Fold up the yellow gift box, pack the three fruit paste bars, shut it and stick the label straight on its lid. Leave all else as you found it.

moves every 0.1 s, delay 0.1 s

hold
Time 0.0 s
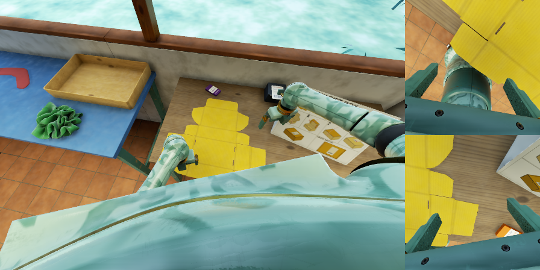C562 R585653348500600499598500521110e615572288 L476667302499600500598501521110e445608237 E488563

Le496500502
Le491500505
hold
hold
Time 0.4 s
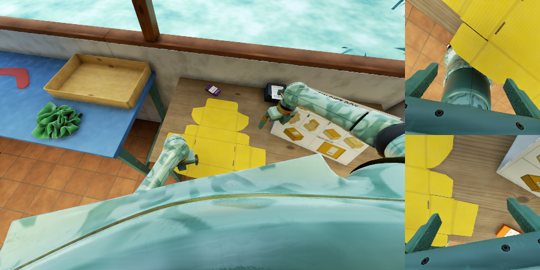C562 R585653348500600499598500521110e614572288 L476667302499600500598501521110e443608238 E488563

L500499499
hold
hold
hold
B498498493
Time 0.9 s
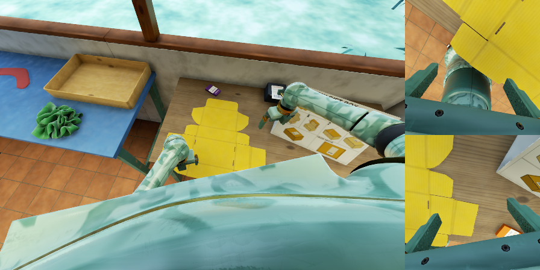C562 R585653348500600499598500521110e614572288 L476667302499600500598501521110e442608238 E488563

B493494478
B486489461
B481485448
B478482440
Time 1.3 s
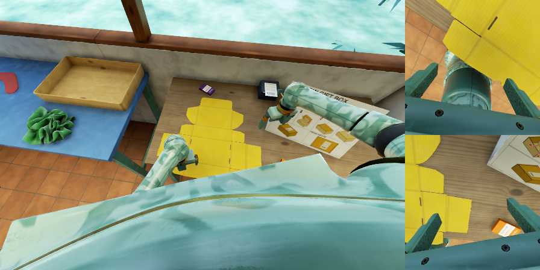C563 R585653348500600499598500521110e615572287 L477667302499600499598501521110e443608237 E488563

B479483440
B482485448
B487489461
B493494479
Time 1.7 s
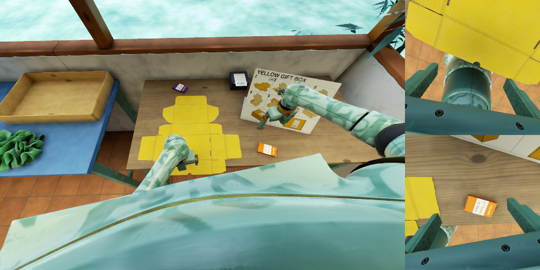C562 R585653348500600499598500521110e614572288 L476666302499600500598501521110e442608239 E488563

hold
R498499501
hold
hold
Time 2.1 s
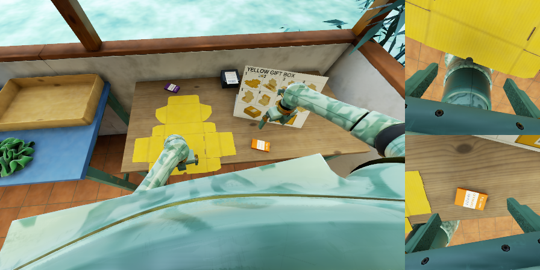C562 R585653348500600499598500521110e615572288 L476667302499600500598501521110e443608238 E488563

hold
hold
hold
R496499501 L498498503
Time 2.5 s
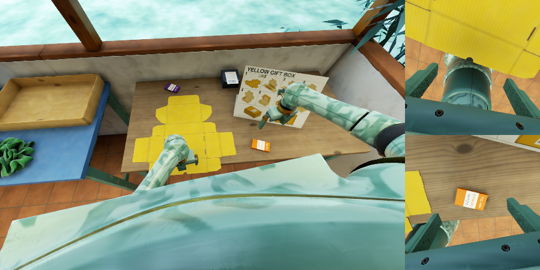C562 R585653348500600499598500521110e614572288 L476667302499600500598501521110e442608238 E488563

R480494506500501500500 L493487515500501498500
R462488512500503500482 L487475528501503495478
R453486515500503500500 L483469536501504494500
R451485515500503500475 L482469537501504494468
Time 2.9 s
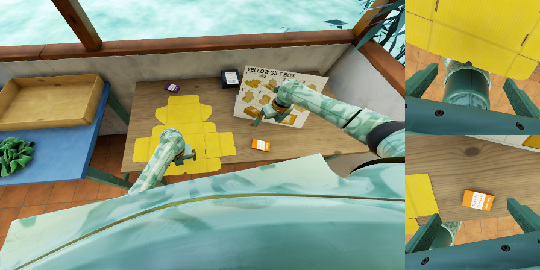C562 R576650351500600499598500519098e610574291 L473661309503600500598497519098e441608242 E488563

R452485515500503500500 L483469536501503495500
R453486514500503500482 L484469535501503495478
R452486514500503500500 L484469536501504495500
R453486515500503500481 L483470535501503494478e492486533
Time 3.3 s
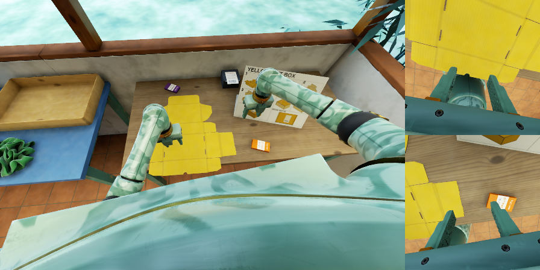C562 R556644357500600499599500515055e598577301 L466647324511599501598489513044e441604254 E488563

R452485515501503500500 L483469536501503494500
R453485514501503500464 L484470533501503495478
R454486514500503501500 L491482519
R457487513500503501500 L498494506
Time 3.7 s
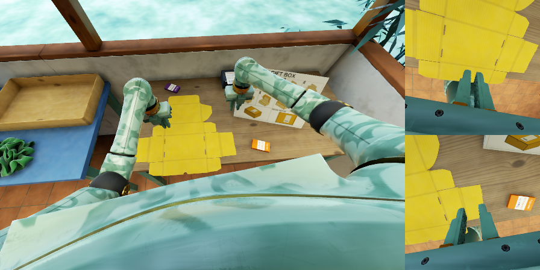C562 R535638364501600500599499510006e583578310 L459634339520598501598480508000e438597269 E488563

R473491507 L500499500
R490496502
hold
hold
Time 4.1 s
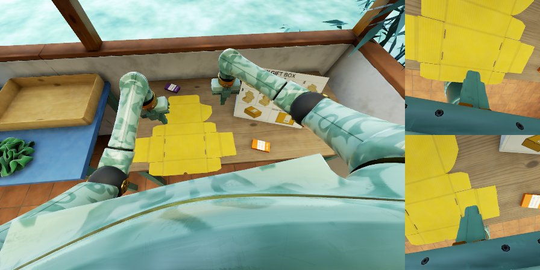C562 R523635368500600500600500507000e572576315 L459633341521598501598479508000e438596270 E488563

hold
hold
R500501499 L500501500
R501505500e500506500 L500505500e499506500
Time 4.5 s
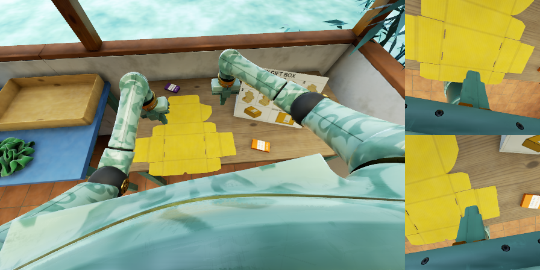C562 R523635368500600500600500508000e572576315 L459633341520598502598480508000e438596270 E488563

R501512500e500512501 L500511499e498513500
R500518499e501518502 L500518499e498519500
R500521500e501520502 L500522500e498521500
R500524500e500521501 L500525500e498522500
